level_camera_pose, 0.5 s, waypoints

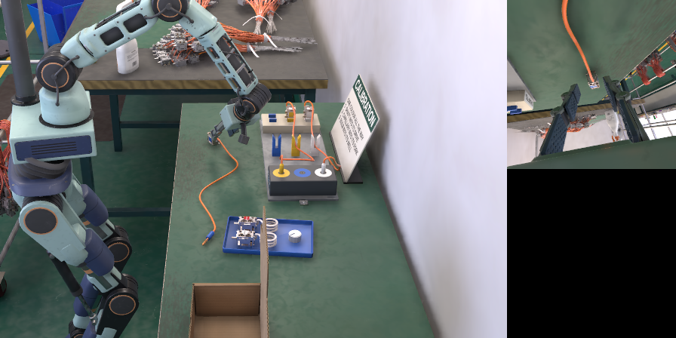R -78 1019 1944, -34 71 61, -88 0 -48, 48. Base. Camera 1887, 1 51 86, 100 -2 0
R481755736466571561412500452048 B500500500

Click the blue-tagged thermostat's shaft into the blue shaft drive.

R475764747464571560414500449048
